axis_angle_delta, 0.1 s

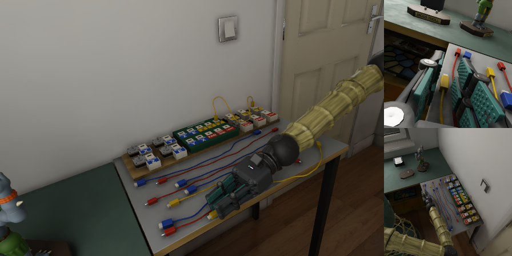R 508 147 752, 4 97 -24, 100 -4 1, 23. Base. Camera 182 390 1174, 76 -46 -46, -56 -82 -11

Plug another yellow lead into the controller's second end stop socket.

position: 0.0 0.0 0.0; rotation: 0.07 0.06 -1.00 0.4; gripper: 0.1
base: 0.0 0.0 0.0
